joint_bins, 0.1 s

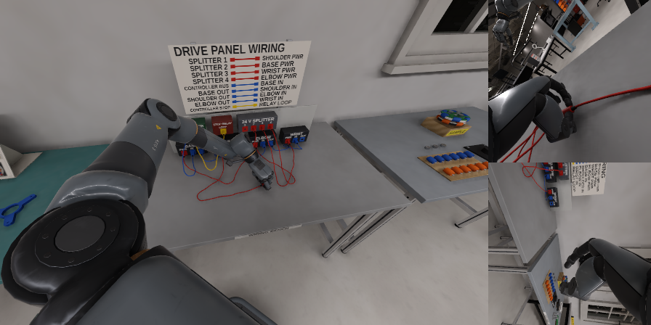R joints -31 74 28 137 44 -37 -15, 524 -393 282, 66 -41 -63, 64 75 19, 17, tips 16 23 123, 26 69 125, 6 44 75, -13 40 67. L joints 79 59 -123 73 -1 53 38, 568 192 10, 17 -20 -97, 33 94 -13, 1, tips 17 -34 107, 25 -58 109, 6 -45 63, -14 -43 56. Torso joints 691. Base. Head 30 44. Camera 123 41 599, 62 36 -70, 50 -86 0

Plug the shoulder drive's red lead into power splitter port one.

129 128 127 128 128 128 128 44 128 128 128 128 128 128 128 128 128 128 128 128 126 144 131 155 131 98 137 0 128 129 128 128 127 129 128 128 129 128 128 129 128 128 128 128 128 128
